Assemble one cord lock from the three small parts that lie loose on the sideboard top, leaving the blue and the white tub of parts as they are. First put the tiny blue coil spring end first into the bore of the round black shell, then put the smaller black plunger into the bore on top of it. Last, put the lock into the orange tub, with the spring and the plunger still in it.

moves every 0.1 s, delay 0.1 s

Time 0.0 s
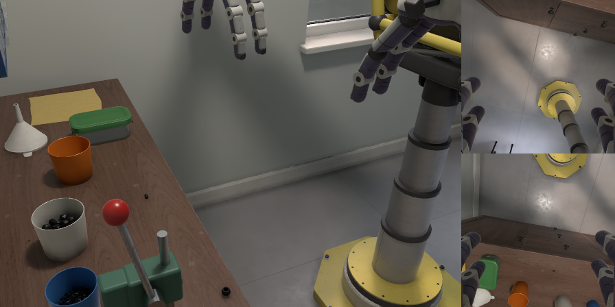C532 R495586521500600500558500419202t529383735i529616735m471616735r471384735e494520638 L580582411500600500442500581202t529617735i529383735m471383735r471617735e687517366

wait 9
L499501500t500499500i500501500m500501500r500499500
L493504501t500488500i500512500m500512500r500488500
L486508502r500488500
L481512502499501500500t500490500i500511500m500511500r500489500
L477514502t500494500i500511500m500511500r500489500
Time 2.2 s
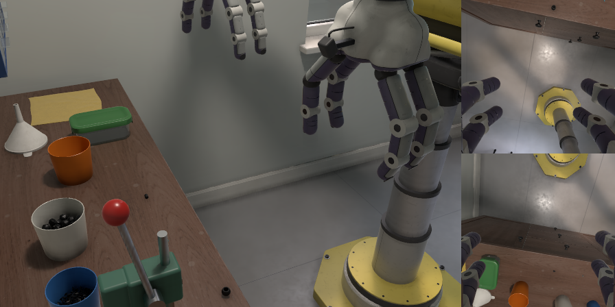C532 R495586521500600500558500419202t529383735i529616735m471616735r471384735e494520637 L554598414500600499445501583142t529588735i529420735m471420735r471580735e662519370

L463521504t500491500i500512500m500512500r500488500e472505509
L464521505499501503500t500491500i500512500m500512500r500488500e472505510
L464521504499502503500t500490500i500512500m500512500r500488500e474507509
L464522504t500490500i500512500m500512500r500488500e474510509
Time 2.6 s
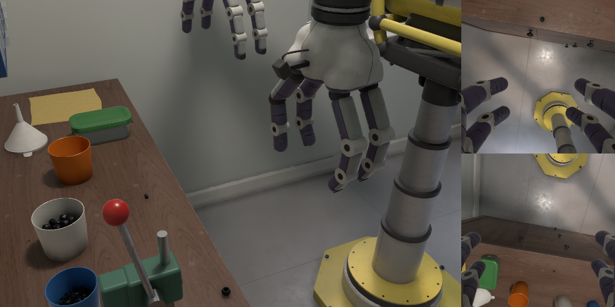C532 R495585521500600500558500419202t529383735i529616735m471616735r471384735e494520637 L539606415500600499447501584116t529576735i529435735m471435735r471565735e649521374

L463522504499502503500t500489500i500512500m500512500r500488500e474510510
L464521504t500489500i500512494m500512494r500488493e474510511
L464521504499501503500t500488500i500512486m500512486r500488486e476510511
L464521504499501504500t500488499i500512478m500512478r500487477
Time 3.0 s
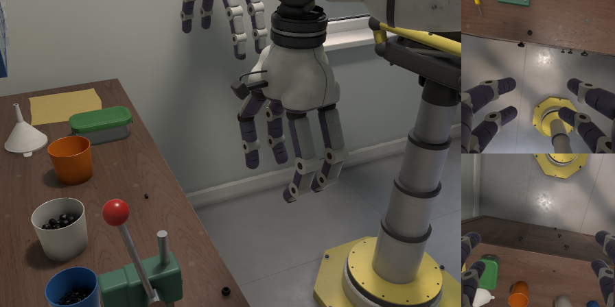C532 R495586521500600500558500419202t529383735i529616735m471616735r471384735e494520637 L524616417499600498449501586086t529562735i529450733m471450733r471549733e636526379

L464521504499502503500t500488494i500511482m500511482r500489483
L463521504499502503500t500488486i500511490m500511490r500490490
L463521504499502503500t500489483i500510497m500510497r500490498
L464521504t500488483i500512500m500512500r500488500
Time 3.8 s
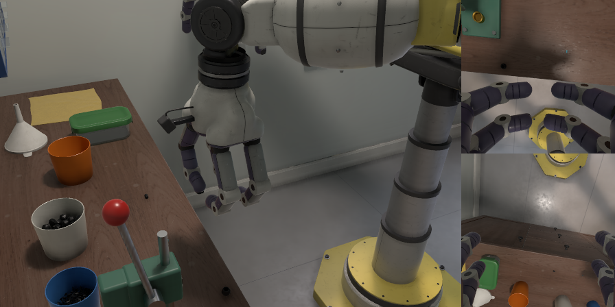C532 R495586521500600500558500419202t529383735i529616735m471616735r471384735e494520637 L494633419497600498452501588028t529532711i529478711m471478711r471522711e611539394

L463522503498502504500t500495500
L463521504t500494500e476515525
L464521504498501503500t500499499i500502499m500502499r500499499e476515528
L466520504498501503500t500497498i500505497m500505497r500495497
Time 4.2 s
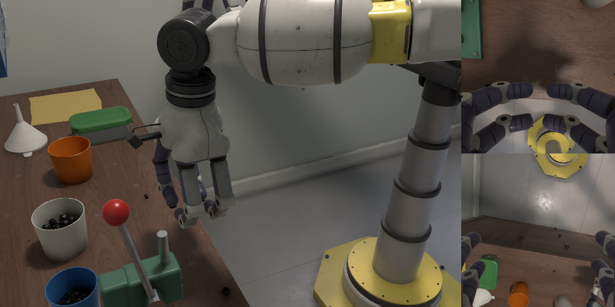C532 R495586521500600500558500419202t529383735i529616735m471616735r471384735e494520637 L480642421496600498454500589019t529524711i529479711m471479711r471520711e599547404

L469519503498501503500t500499499i500502499m500502499r500498499
L472519503498501503500t500497500i500504499m500504499r500496499
L476517502498501503500t500499502i500497502m500497502r500503502
L480516502498501503500t500499501
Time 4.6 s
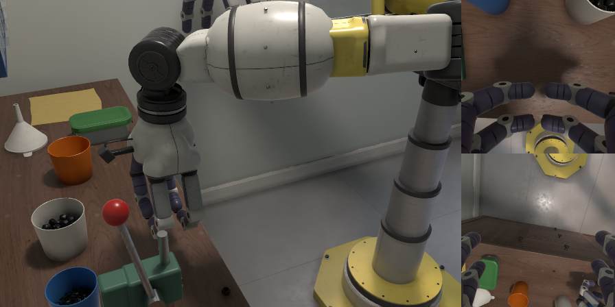C532 R495586521500600500558500419202t529383735i529616735m471616735r471384735e494520637 L467650422495600498456500590013t529521709i529483709m471483709r471517709e589556417

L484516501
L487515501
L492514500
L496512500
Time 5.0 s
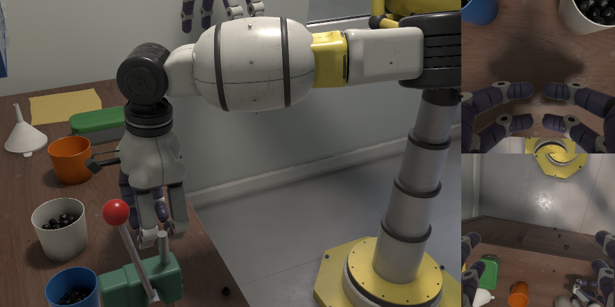C532 R495586521500600500558500419202t529383735i529616735m471616735r471384735e494520637 L460656422494600497456500590015t529520711i529480711m471480711r471520711e583563426

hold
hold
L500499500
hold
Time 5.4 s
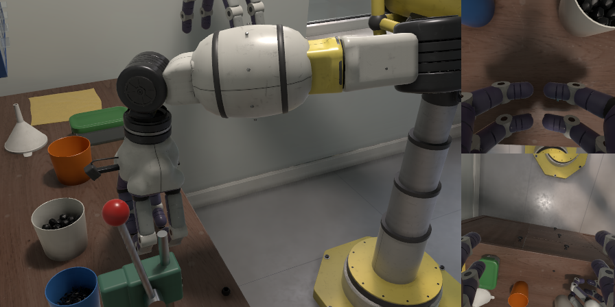C532 R495586521500600500558500419202t529383735i529616735m471616735r471384735e494520638 L459660422493600496456500590015t529520711i529480711m471480711r471520711e583564426

L500500500500501500500
L500499500500507500500
L500498500500513500500
L501496499500518500500
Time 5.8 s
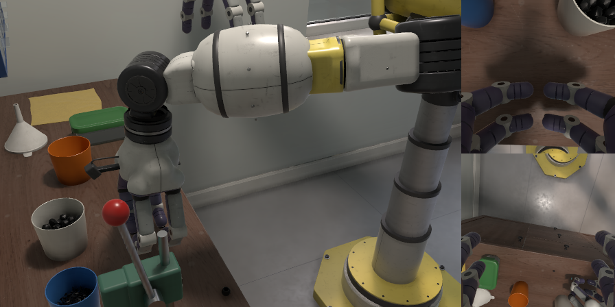C532 R495586521500600500558500419202t529383735i529616735m471616735r471384735e494520638 L459659423492600496459500591015t529520711i529480711m471480711r471520711e583564426

L501495499500521499500
L502495499500524499500
L503495499501526499500
L504495498500528499500
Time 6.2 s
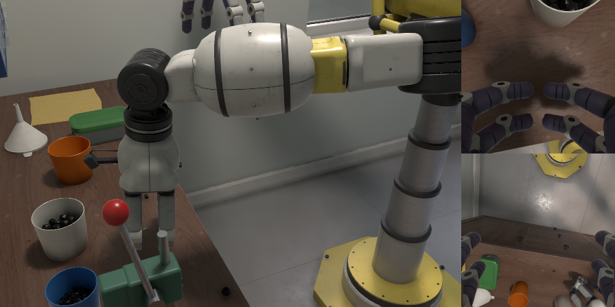C532 R495586521500600500558500419202t529383735i529616735m471616735r471384735e494520638 L460658422492600499488501599015t529520710i529480711m471480711r471520711e584564425

L505495498500528499500
L505496499500526499500
L505498499500523499500
L505501499500520499500
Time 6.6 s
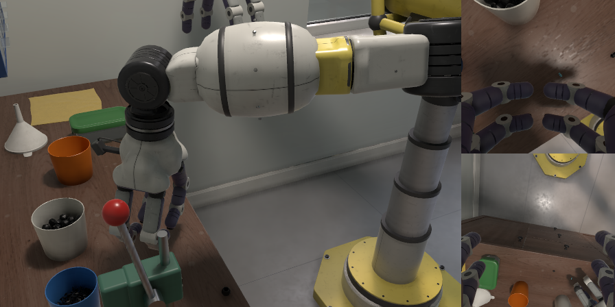C532 R495586521500600500558500419202t529383735i529616735m471616735r471384735e494520638 L462655422493600501528501596015t529520710i529480711m471480711r471520711e585564422

L504505500500517499500
L503510499500511499500
L501514500500506499500
L500512500
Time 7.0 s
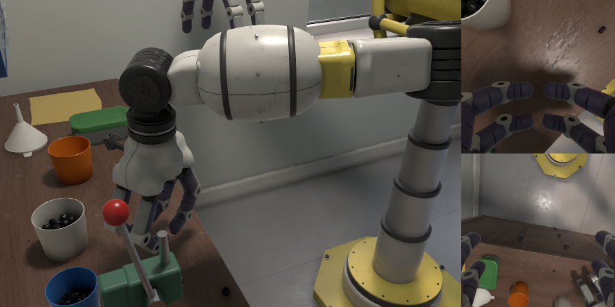C532 R495586521500600500558500419202t529383735i529616735m471616735r471384735e494520638 L464657422495600503551500586015t529520710i529480711m471480711r471520711e586565421

hold
hold
hold
L496498502500494501500
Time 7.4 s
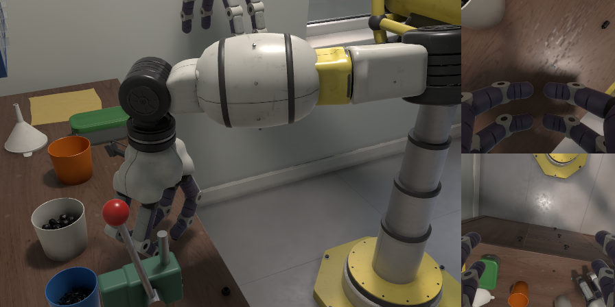C532 R495586521500600500558500419202t529383735i529616735m471616735r471384735e494520638 L464660422495600503553500585015t529520710i529480711m471480711r471520711e585567422

L492497505500487502500
L489494508501481503500
L487494509501479503500
L485493509501476503500
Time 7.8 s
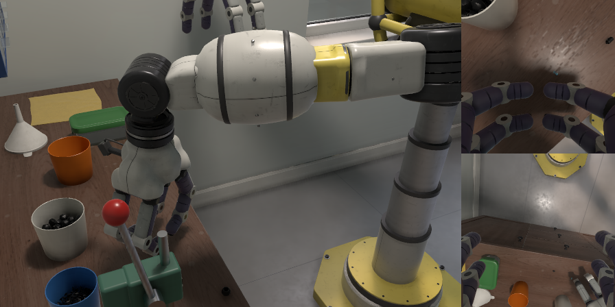C532 R495586521500600500558500419202t529383735i529616735m471616735r471384735e494520638 L460658424492600502535500594015t529520710i529480711m471480711r471520711e584566424

L483493510501473504500
L483493511500471504500
L485493511499471505500
L486494512499474504500
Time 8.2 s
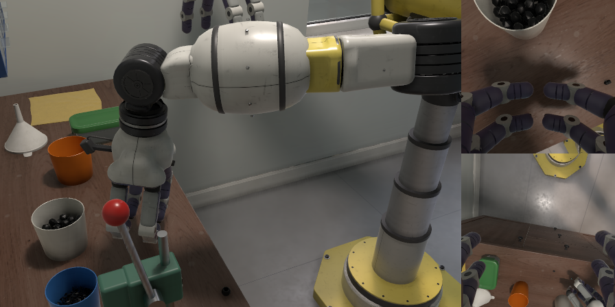C532 R495586521500600500558500419202t529383735i529616735m471616735r471384735e494520637 L454656427488599500501500600015t529520710i529480711m471480711r471520711e582565429

L488496510499477504500
L490499508499480504500
L492503506498484503500
L495509505499490502500
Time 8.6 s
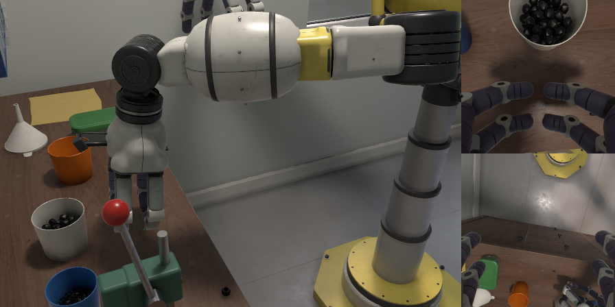C532 R495586521500600500558500419202t529383735i529616735m471616735r471384735e494520637 L449654431484599494466500594015t529520710i529480711m471480711r471520711e580564434

L497514503500495501500
L499512500500498501500
hold
hold
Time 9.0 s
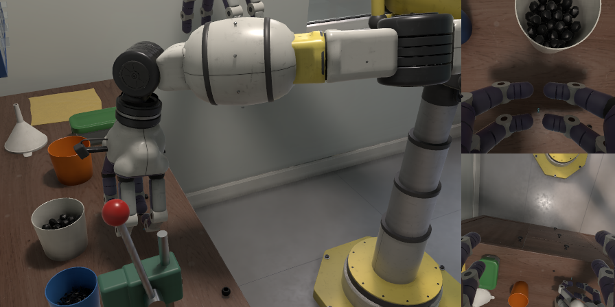C532 R495586521500600500558500419202t529383735i529616735m471616735r471384735e494520638 L447659432484598492456500590015t529520710i529480711m471480711r471520711e579566436

hold
L499504500
L499508500
L499511501
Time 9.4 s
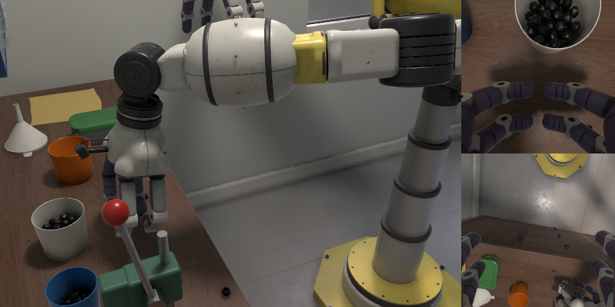C532 R495586521500600500558500419202t529383735i529616735m471616735r471384735e494520638 L447659432483598491457500590015t529520710i529480711m471480711r471520711e579566436

L499511501
L499511500
L499510500
L500508500
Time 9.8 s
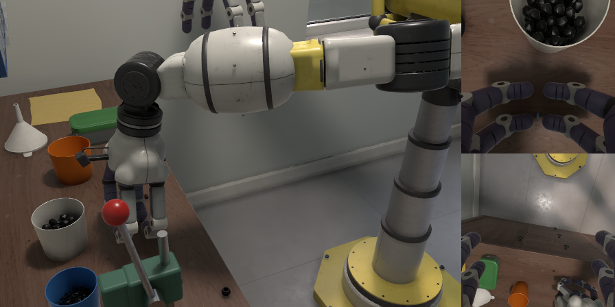C532 R495586521500600500558500419202t529383735i529616735m471616735r471384735e494520638 L447663432483598492457500590015t529520710i529480711m471480711r471520711e578569437

L500505500
L500503500
L500501500
hold
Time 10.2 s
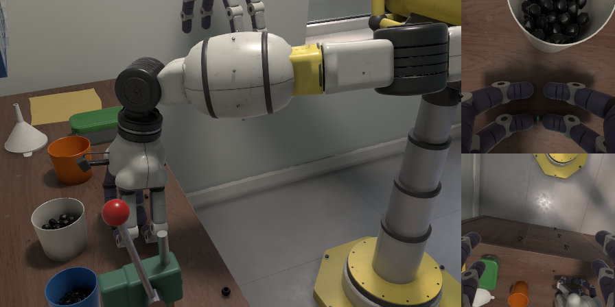C532 R495586521500600500558500419202t529383735i529616735m471616735r471384735e494520638 L447666432483598492457500590015t529520710i529480711m471480711r471520711e578570437

hold
hold
hold
Re500501500 L500501500e500496499
L500502500
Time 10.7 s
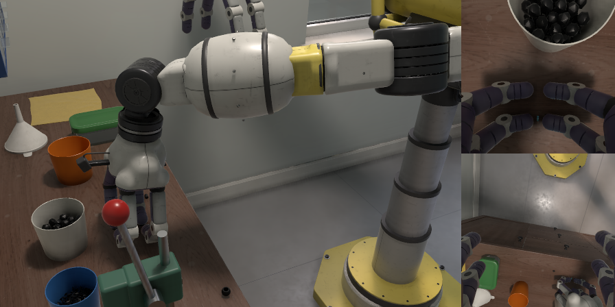C532 R495586521500600500558500419202t529383735i529616735m471616735r471384735e494520638 L447666432483598492457500590015t529520710i529480711m471480711r471520711e578570437

L500502500
L500500500
hold
hold
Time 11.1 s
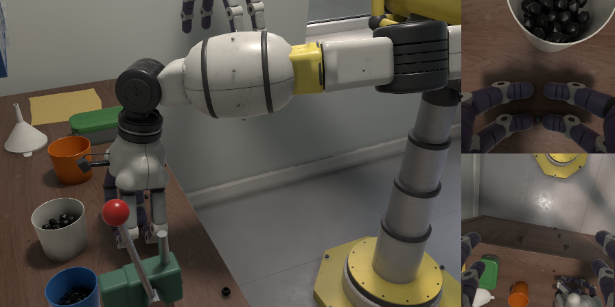C532 R495586521500600500558500419202t529383735i529616735m471616735r471384735e494520638 L447666432483598492457500590015t529520710i529480711m471480711r471520711e578569437

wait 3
L500500501t500495500i500505500m500505500r500495500
L500500501500501501500t500494500
Li500505500m500505500r500495500
Lt500496500i500505500m500505500r500495500
Lt500497500i500505500m500505500r500495500
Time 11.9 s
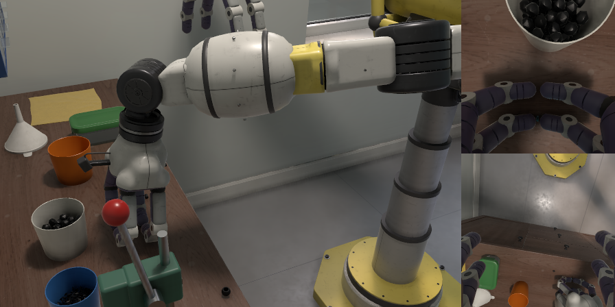C532 R495586521500600500558500419202t529383735i529616735m471616735r471384735e494520638 L447666432482598491457500590004t529514710i529485711m471485711r471515711e579569436

L500499500t500496500i500505500m500505500r500495500
L500496500t500500499i500501500m500501500r500499500
L500492500t500499499i500503498m500503498r500497498
L500488500t500498499i500504498m500504498r500496498
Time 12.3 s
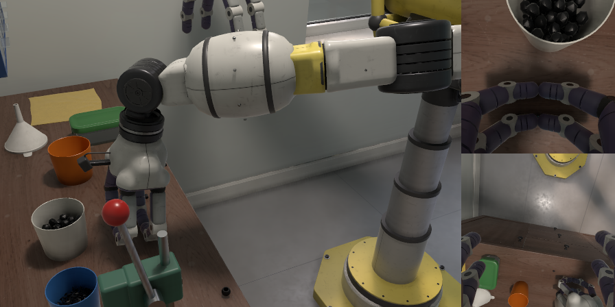C532 R495586521500600500558500419202t529383735i529616735m471616735r471384735e494520638 L447666432482598492457500590000t529512711i529489711m471488711r471511711e579568436

L500486500t500496498i500506497m500506497r500494497
L500488500t500498500i500503499m500503499r500497499
L500492500
hold
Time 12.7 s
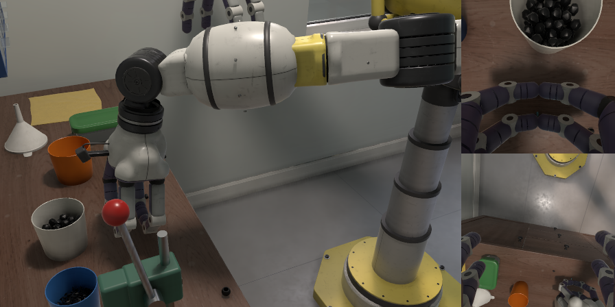C532 R495586521500600500558500419202t529383735i529616735m471616735r471384735e494520638 L447660432482598492457500591000t529511710i529490710m471489710r471511710e579565435

L500499499t500499499
hold
hold
L500502500i500502498m500502498r500498498
L501504500500499499500t500501499i500499499m500499499r500501499
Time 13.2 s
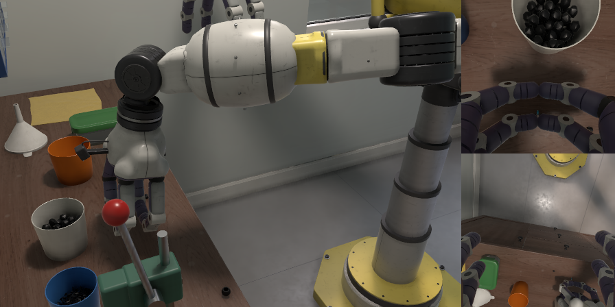C532 R495586521500600500558500419202t529383735i529616735m471616735r471384735e494520638 L447659432482598492457500590000t529512711i529490711m471489711r471511711e579565435

L501507500t500506500i500493500m500494500r500507500
L500508501t500509500i500490500m500490500r500510500
L500509500
L500509500
